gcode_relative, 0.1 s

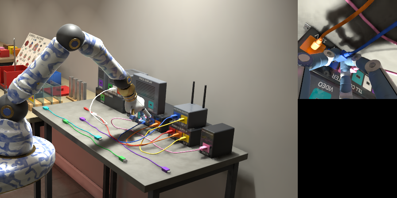R 629 -46 42, 54 8 -84, -27 96 -8, 7, tips 0 -22 145, -1 3 145, -9 1 149. Base. Camera -424 -1419 653, 59 75 -28, 80 -60 6

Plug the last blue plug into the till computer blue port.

G91 G1 X2.1 Y0.3 Z-0.1 A-0.2 B0.0 C0.3 S36.7
